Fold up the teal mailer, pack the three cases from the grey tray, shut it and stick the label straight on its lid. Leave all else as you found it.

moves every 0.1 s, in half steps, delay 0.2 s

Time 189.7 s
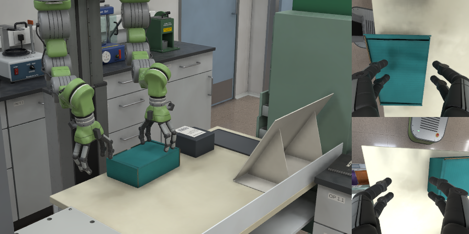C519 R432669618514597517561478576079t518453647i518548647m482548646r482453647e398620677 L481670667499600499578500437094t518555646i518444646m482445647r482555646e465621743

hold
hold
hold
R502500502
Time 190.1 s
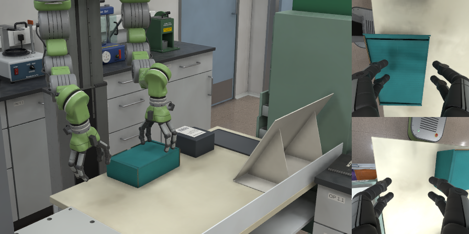C519 R431669613515597519560475576079t518453647i518548647m482548646r482453647e398619674 L481670667499600499578500437094t518555646i518445646m482445647r482555646e465621743

R504500500 L500500502
R504500502 L500498504
R502498504
hold
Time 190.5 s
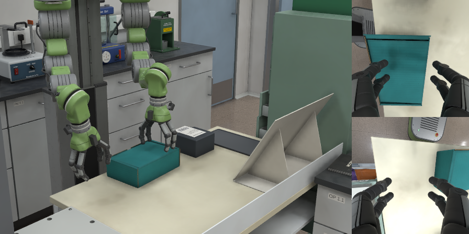C519 R431669613515597519560476576079t518453647i518548647m482548646r482453647e398619674 L482670667499600499578500437094t518555646i518445646m482445647r482555646e465621743

hold
hold
R502498500t500494500i500506500m500505501r500494500 L500488502t500495500i500506500m500506500r500493500
R504498498t500488500i500512500m500511501r500488500 L498480510498500498500t500489500i500512500m500511500r500488500
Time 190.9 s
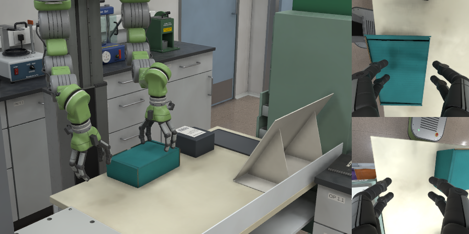C519 R432669613515597519560476576079t518453647i518548647m482548646r482453647e398620674 L482670668499600499578500437094t518555646i518445646m482445647r482555646e465620743

Rt500484500i500516500m500516500r500483500 L499486544494500492500t500489500i500512500m500512500r500487500
Rt500485500i500518500m500518500r500482500 L497500584488502484500t500492500i500512500m500512500r500487500
R500496506t500485500i500516500m500517500r500484500 L495502604484502480500t500496500i500512500m500512500r500488500
Rm500511500 L495502608484502480500t500496500i500512500m500512500r500488500
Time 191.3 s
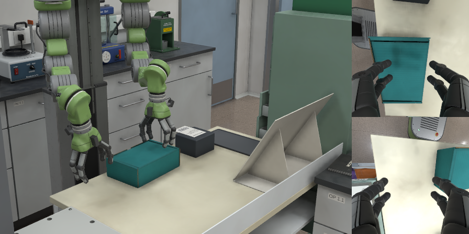C519 R432670612515597519560476576105t518439647i518560647m482560647r482439647e398619673 L481668673503600495578495437073t518544646i518455646m482455647r482544646e462625753

Rt500494500 L497504606486502480500t500495500i500512500m500512500r500488500
Ri500501500r500499500e500484498 L497506604486502480500t500491500i500512500m500512500r500488500e485522568
L497506600486502480500t500488500i500512500m500512500r500489500
L497508604484502480500t500488500i500505500m500505500r500495500
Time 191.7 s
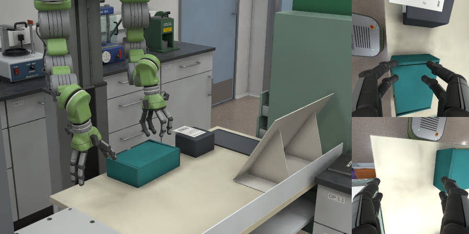C519 R432669613515597519560476576126t518427647i518574647m482574647r482426647e398618673 L481668695518597483575476438055t518539646i518469647m482469647r482530646e455634780

L495506608484502480500t500488500i500505500m500505500r500496500
L501506604486500480500t500498500i500505499m500505499r500495499
Re500498500 L529516588486500480500t500490497i500520494m500520494r500480494e482510616
L557526567486502480500t500497500i500502500m500501500r500499500
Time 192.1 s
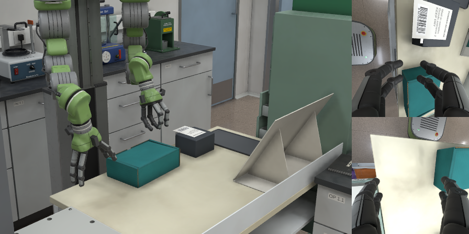C519 R432669612515597519560476576126t518426647i518574647m482574647r482426647e398617673 L480669716531591471569458441032t518525646i518477647m482477647r482522646e451637810

L573532557486502480500t500491498i500509497m500509497r500492497
L571530549486500482500t500500502i500491503m500491503r500509503
L542520533490500488500t500501501
L514506514
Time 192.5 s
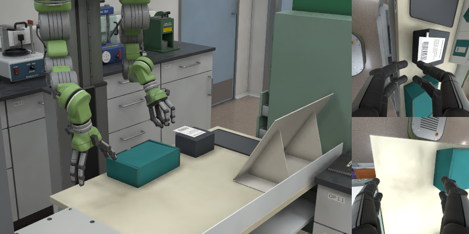C519 R432669613515597519560476576126t518426647i518574647m482574647r482426647e398617673 L493674730543582462561443446016t518518645i518487644m482486644r482513644e440638827

hold
Lm500499500
hold
hold
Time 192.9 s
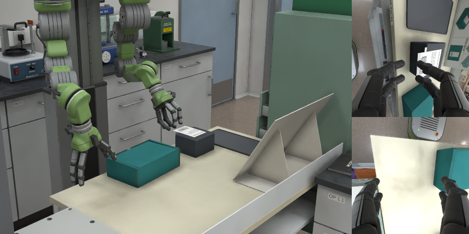C519 R432669612515597519560476576126t518426647i518574647m482574647r482426647e398617673 L496676733546579459559439447025t518520646i518480647m482480647r482520646e437637829

R498496502
R496496502
hold
hold
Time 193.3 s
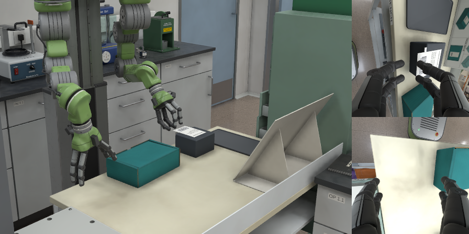C519 R432669612515597519560476576126t518426647i518574647m482574647r482426647e398617673 L496676733546579459559439447025t518520646i518480647m482480647r482520646e438637829

hold
L520502486e500518474
L538506471
R500498502 L536504470
